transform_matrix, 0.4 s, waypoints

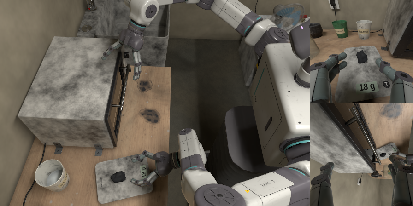R 632 -133 325, 40 39 -83, -87 44 -21, 126, tips 0 -75 146, 12 74 147, -12 74 147. L 556 186 90, 91 16 -37, 14 -99 -8, 68, tips 0 43 146, 12 -42 147, -12 -42 147. Camera 460 489 991, 4 -57 -82, -100 -6 0
right matrix: -0.281 -0.875 0.395 0.632 -0.810 0.437 0.392 -0.133 -0.515 -0.210 -0.831 0.325; gripper: 0.126; thumb: 0.000 -0.075 0.146; index: 0.012 0.074 0.147; middle: -0.012 0.074 0.147
left matrix: 0.382 0.143 0.913 0.556 -0.017 -0.987 0.161 0.186 0.924 -0.077 -0.375 0.090; gripper: 0.068; thumb: 0.000 0.043 0.146; index: 0.012 -0.042 0.147; middle: -0.012 -0.042 0.147

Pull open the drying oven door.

right matrix: 0.165 -0.770 0.616 0.673 -0.861 0.192 0.471 -0.159 -0.481 -0.609 -0.631 0.330
left matrix: 0.381 0.143 0.913 0.556 -0.016 -0.987 0.162 0.186 0.924 -0.076 -0.374 0.090
